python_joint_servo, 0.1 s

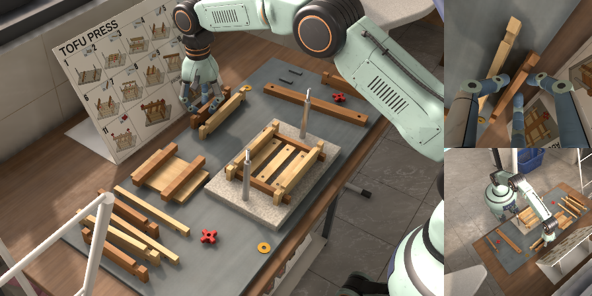R joints 4 47 55 0 72 -5, 608 -45 48, -9 0 -100, 100 2 -9, 30, tips 0 -24 146, 20 11 146, -20 12 146. Torso joints 181. Base. Camera -28 767 848, 43 -60 -68, -81 -59 1
arm.servo_j([0.069, 0.813, 0.964, 0.004, 1.263, -0.090])
arm.gripper.move(0.030)
arm.move_thumb(0.000, -0.024, 0.146)
arm.move_index(0.020, 0.011, 0.146)
arm.move_middle(-0.020, 0.012, 0.146)
torso.move(0.181)
base.move(0.000, 0.000, 0.000)

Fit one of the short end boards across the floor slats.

arm.servo_j([0.070, 0.812, 0.965, 0.004, 1.262, -0.090])
arm.gripper.move(0.024)
arm.move_thumb(0.000, -0.019, 0.146)
arm.move_index(0.016, 0.009, 0.146)
arm.move_middle(-0.016, 0.009, 0.146)
